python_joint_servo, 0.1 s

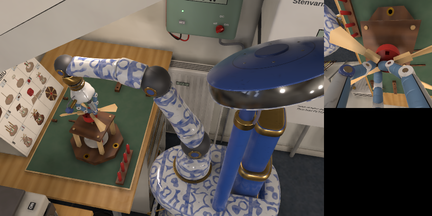R joints -5 20 -14 83 -1 89 33, 477 -62 1033, -20 -7 -98, 74 -66 -11, 9, tips 0 -13 147, 8 4 146, -13 8 147. Torso joints 447. Base. Camera 52 721 2062, 12 -63 -77, -98 -19 0
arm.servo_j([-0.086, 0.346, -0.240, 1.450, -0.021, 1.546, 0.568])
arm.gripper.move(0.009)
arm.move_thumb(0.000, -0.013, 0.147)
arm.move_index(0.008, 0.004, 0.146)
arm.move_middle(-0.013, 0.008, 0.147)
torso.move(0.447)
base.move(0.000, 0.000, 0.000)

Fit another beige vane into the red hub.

arm.servo_j([-0.086, 0.347, -0.240, 1.450, -0.021, 1.546, 0.568])
arm.gripper.move(0.012)
arm.move_thumb(0.000, -0.015, 0.147)
arm.move_index(0.011, 0.006, 0.146)
